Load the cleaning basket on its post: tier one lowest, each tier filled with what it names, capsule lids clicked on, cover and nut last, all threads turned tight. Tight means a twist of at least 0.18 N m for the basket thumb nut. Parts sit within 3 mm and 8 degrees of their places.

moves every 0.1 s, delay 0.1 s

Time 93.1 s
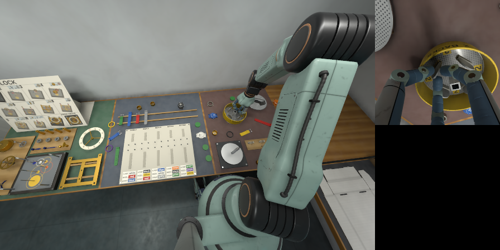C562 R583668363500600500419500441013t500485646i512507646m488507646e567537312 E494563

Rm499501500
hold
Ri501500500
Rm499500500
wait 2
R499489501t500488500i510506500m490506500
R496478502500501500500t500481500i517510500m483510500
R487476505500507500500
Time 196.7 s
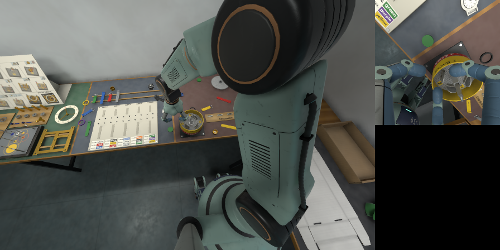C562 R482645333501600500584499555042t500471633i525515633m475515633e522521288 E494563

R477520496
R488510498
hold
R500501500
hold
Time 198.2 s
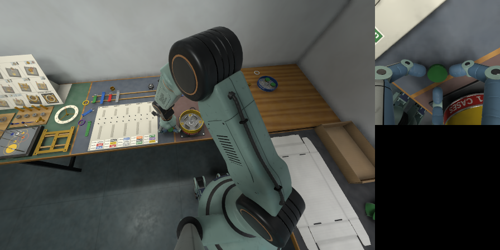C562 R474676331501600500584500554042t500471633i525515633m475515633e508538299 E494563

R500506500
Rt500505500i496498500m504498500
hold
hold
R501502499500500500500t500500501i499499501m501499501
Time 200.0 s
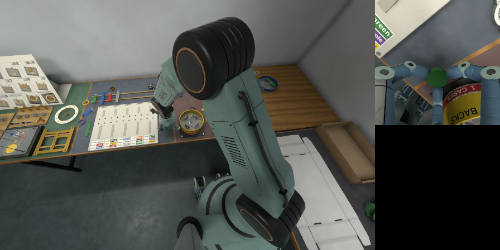C562 R474665331500600500584500554032t500476632i521512632m480512632e511532296 E494563

R517465499500504500500
R528469498499506500500m502499499
R535471497499507500500
R539475496500509499500
R543483495500510499500
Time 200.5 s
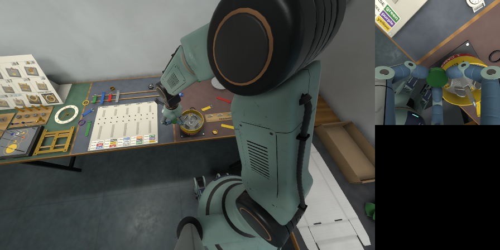C562 R485646330499600500588501548032t500476632i520511632m480512632e524519286 E494563

R546492495500510499500
R550498496499511499500
R552501496499512500500
R548508495500511500500
R544515495500510499500
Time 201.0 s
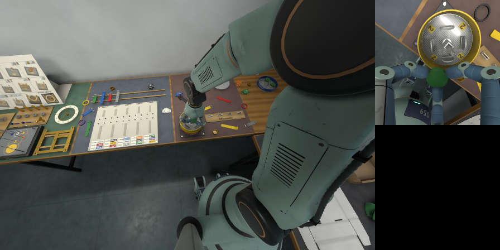C562 R510642327499600500596501529032t500476632i520511632m480512632e537512279 E494563

R544523496500510499500
R543529496500510499500
R540534496500510499500
R533536497500508499500t500502499
R524531498500505499500
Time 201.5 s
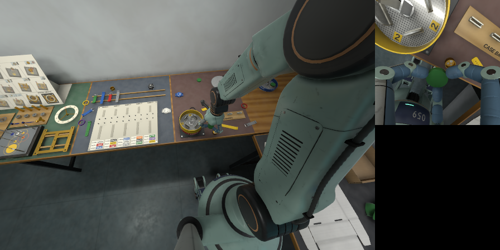C562 R534655325499600500600501510032t500476632i521511632m480512632e543515287 E494563

R516523498
R508513498
hold
hold
hold
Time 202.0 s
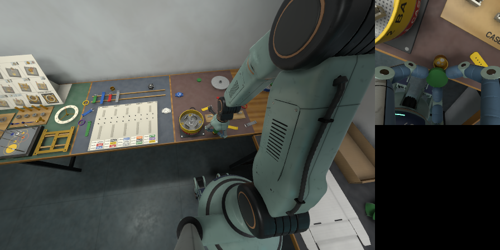C562 R541665324500600499600500505032t500476632i521511632m480512632e545521296 E494563

hold
hold
R500500501
hold
R500500501
hold
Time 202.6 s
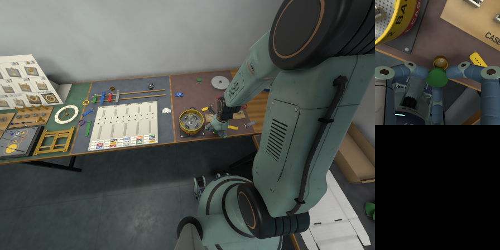C562 R541665324500600500600500505032t500476632i521512632m480512632e545521296 E494563

hold
R500501503496500498500
R500503506491500497500
R500507507489501496500
R500511506490501496500
R500514504493500497500
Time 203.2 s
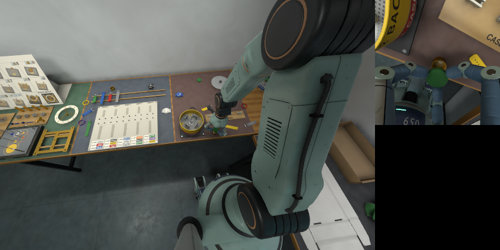C562 R541667326504599489600496505032t500476632i521512632m480512632e544524300 E494563

R500513502
R500510501499500499500
R500507500
R501504498
R502501496501500501500
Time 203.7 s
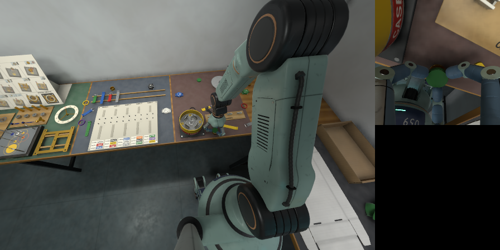C562 R542673327507598482600493505032t500476632i521511632m480512632e542530307 E494563

R502501496503500503500
R502501497506500504500
R501502499509500506500
R501502499510500506500
R501502499508500505500
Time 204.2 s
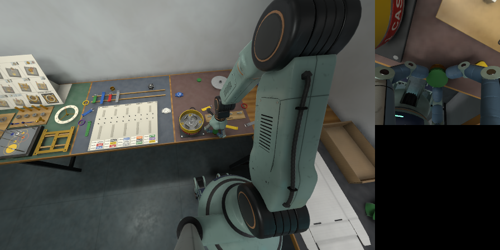C562 R542674326501600490600499505032t500476632i521512632m480512632e545529305 E494563

R501501500506500504500i499499500
Rt500501500m501500500
Rt500499500i501501500m499501500
Rt500497500i503502500m497502500
Rt500497500
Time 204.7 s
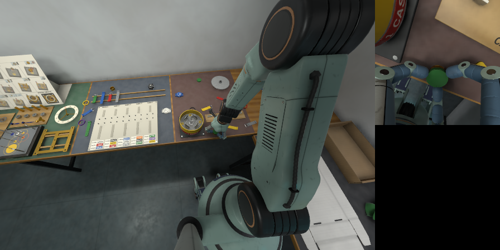C562 R542674326496600500600505505033t500475632i521512632m479512632e547528304 E494563

hold
Rt500499500
Rm499500500
Rm499500501
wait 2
R500496499500500498500t500494504i511506509m490506509
R500492499501500496500t500487512i516510514m484509514
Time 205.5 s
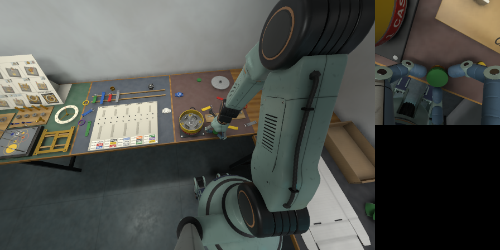C562 R542674326496600499600504505040t500472632i524514633m475514633e547528304 E494563

R501489500501500496500t500484513i514508512
R502488501
R505490501
R508493501
R510495501t500499500
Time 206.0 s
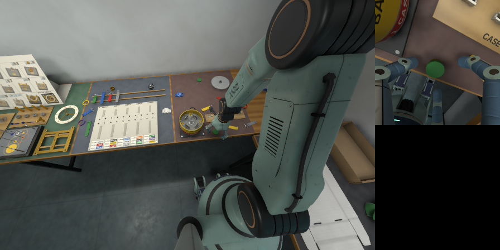C562 R544668326500600500600500505076t500455646i540523646m460523646e546523300 E494563

R513497501
R516499501
R517500501
R515500501
R510500501
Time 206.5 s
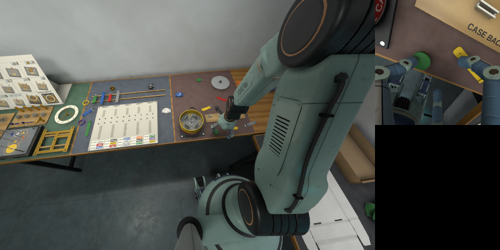C562 R552667326500600500600500505076t500454646i540523647m460523646e550522299 E494563

R505502500
R502505500
R500507500
R500507500
R500508500
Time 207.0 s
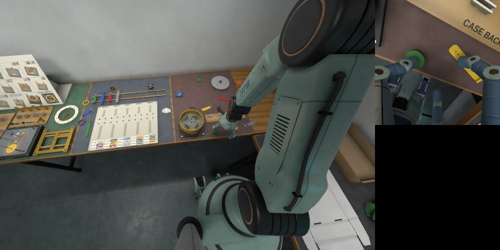C562 R553669327499600500600500505076t500455646i540523647m460523646e552524300 E494563

R501511500t500499501
R501513500t500498501
R502515500t500497502
R503517500
R503519500t500495503
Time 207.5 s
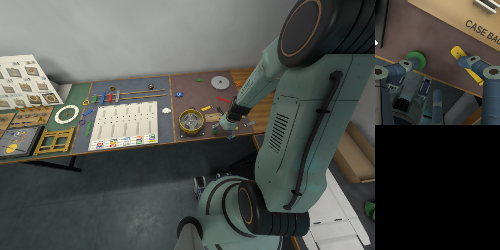C562 R553670327497600500600503504075t500457644i540523647m460523646e553525302 E494563

Rt500495504
R502519500t500495504
Rt500494505
hold
hold
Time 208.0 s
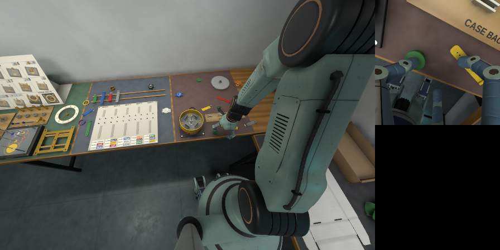C562 R553670327496600500600504504075t500456645i540523647m460523646e553525302 E494563

R501514501t500494504
R501509500t500494504
R500502500t500494503
R500497501t500502497i495497496m505497496
R500495499t500511491i489494489m510494489
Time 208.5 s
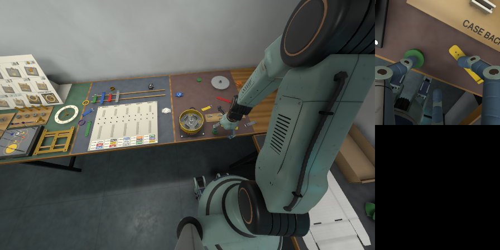C562 R553669327497600500600503504077t500452649i540523646m460523646e553524300 E494563

R500494498t500509492i490495488
R497496497t500507493i496498494m504498494
R495498497t500503495i499499497m502499497
R491499496t500503496
R488500495t500501497
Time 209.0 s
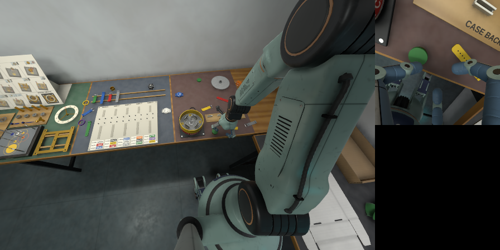C562 R552667326500600500600500505052t500465637i529517635m470517635e551522298 E494563

R486500494t500502499i499500500m501500500
R487500494t500501502i495498498m505497498
R489500495t500499501i500500499m500500499
R492500497t500500499i500500499m500500499
R496500498t500501497i502501501m498501500
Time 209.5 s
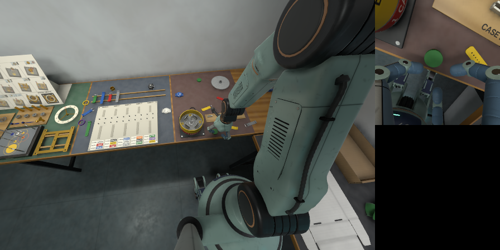C562 R545666323500600500600500505048t500466637i527516633m473516634e547521297 E494563

R499501499
hold
hold
R498507500
R497515501
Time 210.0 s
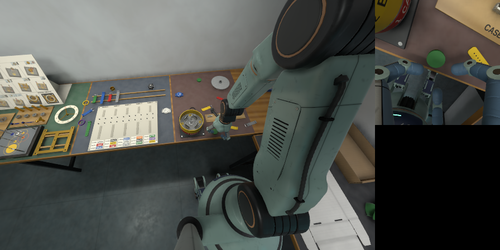C562 R544667323500600500600500505049t500467634i528516634m472516634e547521297 E494563

R498518501
R499516501
R499511500
R500507500
R500504500
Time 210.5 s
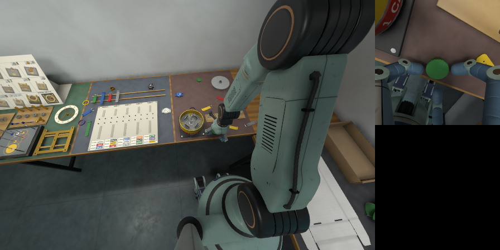C562 R544674323500600500600500505049t500467634i528516634m472516634e546527303 E494563

hold
hold
Rt500505499i496498499m504498499
hold
Rt500504499
Ri497498499m503498499
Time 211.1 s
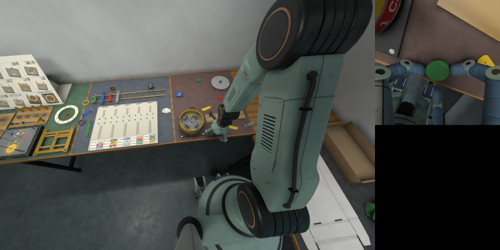C562 R544675323500600500600500505043t500471633i526515633m474515633e546528304 E494563

Rt500502500
Rt500505499i497498498m502499499
Rm502499499
hold
Ri498497499
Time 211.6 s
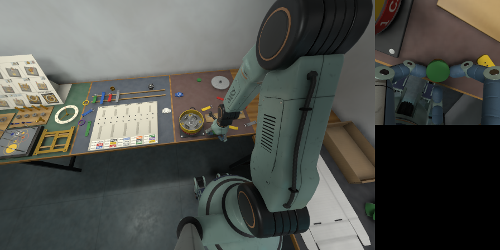C562 R544675323500600500600500505037t500474633i523515633m477513632e546528304 E494563

hold
hold
R500494500
R500487500
R500477499
R500470500
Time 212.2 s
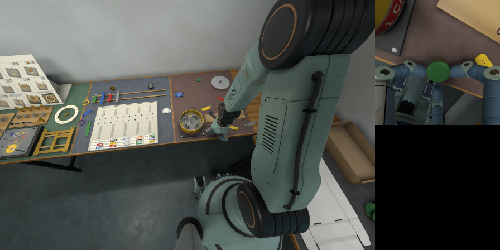C562 R544673323500600500600500505036t500475633i523515633m478513631e546526302 E494563

R500472500
R500479499
R500488500
hold
hold
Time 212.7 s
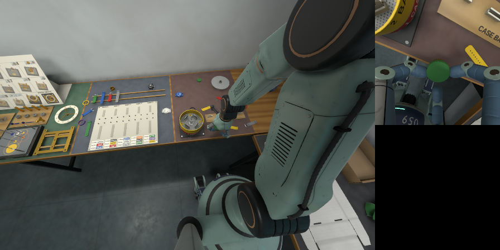C562 R544660323500600500600500505036t500475633i524515633m478513631e547517291 E494563

hold
B501500500
B508499500
B520498500
B535498500
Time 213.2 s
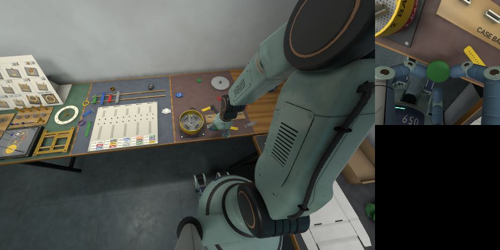C562 R544660323500600501600500505036t500475633i523515633m478513631e547517291 E494563

B547497499
B556496499
B560495500
B559495500
B556496499
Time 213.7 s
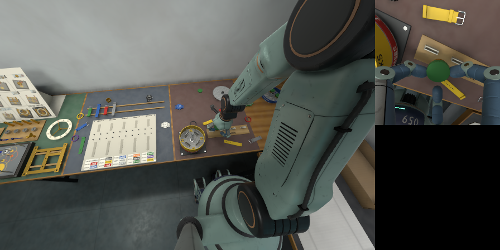C563 R544660323500600500600500505036t500475633i524515633m478513631e547517287 E494563

B549497499
B538497500
B525498500
B510499500
hold
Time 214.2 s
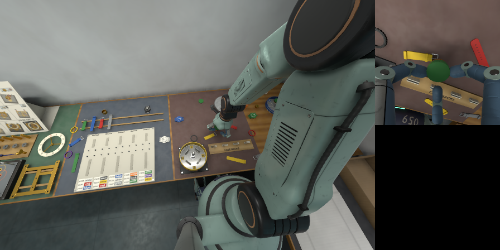C563 R544661322500600500600500505036t500475633i524515633m478513631e547517289 E494563

hold
hold
hold
hold
hold
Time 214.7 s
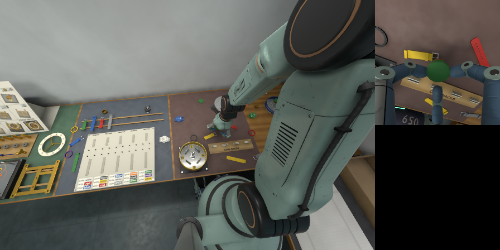C563 R544660323500600500600500505036t500475633i524515633m478513631e547517290 E494563

hold
R507497503500501500500
R515493506500503500500
R528491510500505500500
R539492514500507500500
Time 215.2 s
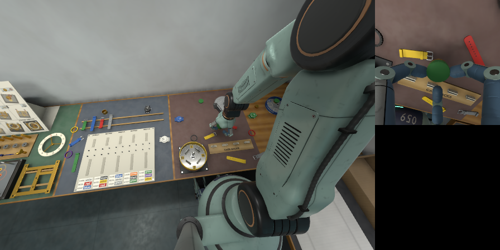C562 R548658324500600500600500502036t500475633i524515633m478513631e549516290 E494563

R547494518500510500500
R549497519500511500500
R551499519500512499500
R550499519500513499500
R550500519500514499500
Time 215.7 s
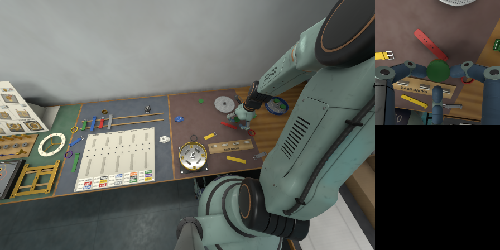C562 R573656334499600500598501483036t500475633i524515633m478513631e560518292 E494563

R550500519500514499500
R550501519500514499500
R550503519500514499500
R549504518500514499500
R550505518501514499500
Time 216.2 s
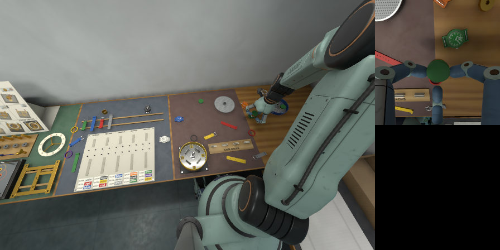C562 R600657345500600500590500457036t500475633i524515633m478513631e573525298 E494563

R550506519501514500500
R549507519500513500500
R549507518500512499500
R549508518500512499500
R548510518501511499500
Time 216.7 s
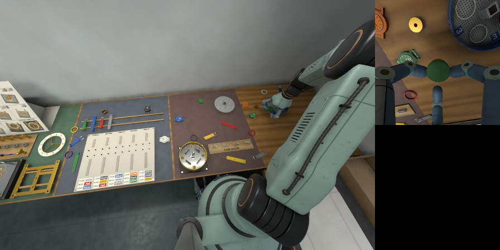C562 R627660355499600499577500436036t500475633i524515633m478513631e588537304 E494563

R545512517501509499500
R535513514
R523511509500502499500
R511506505
R503502501
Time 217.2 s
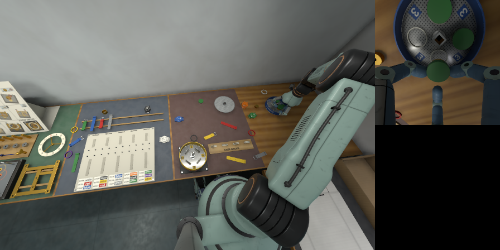C562 R646666362500600499569500428036t500475633i524515633m478513631e600553309 E494563

R500500500501500500500
hold
hold
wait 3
R500500499
hold
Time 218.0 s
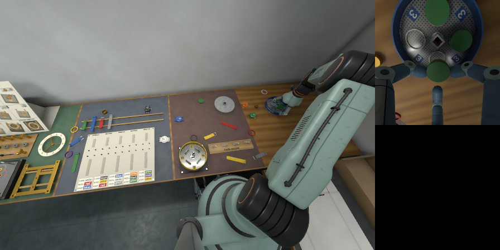C562 R646666363500600500569500428036t500475633i524515633m478513631e600554309 E494563

hold
hold
R499507501509500497500
R499514501518500495500
R500515498517500495500
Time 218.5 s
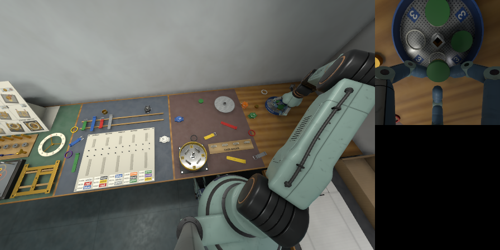C563 R646668363501600505569503428036t500475633i524515633m478513631e600552308 E494563

R501512498512500496500
R500510499506500498500
R500507500
R499504498
R499502497499500500500
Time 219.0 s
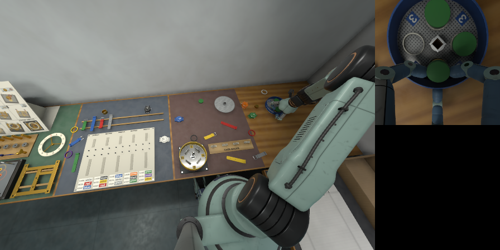C562 R646674363507597524570513429036t500475633i524515633m478513631e601550306 E494563

R499501498496500501500
R499501500491500503500
R500501501489500504500
R501501502489500503500
R501501502491500502500
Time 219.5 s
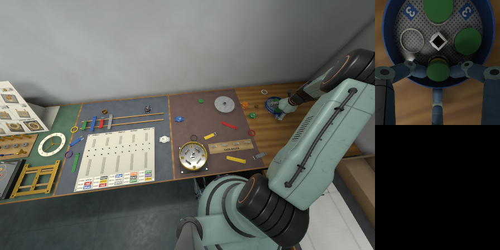C562 R646675362503599513569507428036t500475633i524515633m478513631e601553308 E494563

R501500501495500501500i499499500
Rt500501500
R500500500499500500500t500499500i501500500m499501500
Rt500496500i503501500m497502500
Rt500495500i504502501m495503500
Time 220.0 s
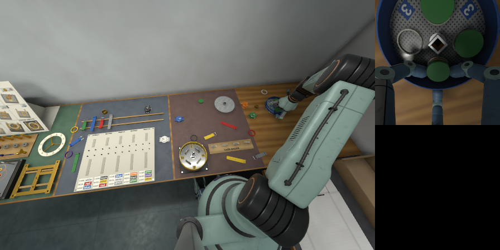C562 R646675362502600504569502428037t500474633i524515633m478513631e601557310 E494563

hold
Rt500497500i501501500m497501501
Ri500500499
Ri500499499m499501501
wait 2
R499489501t500501500i499499500m502499500
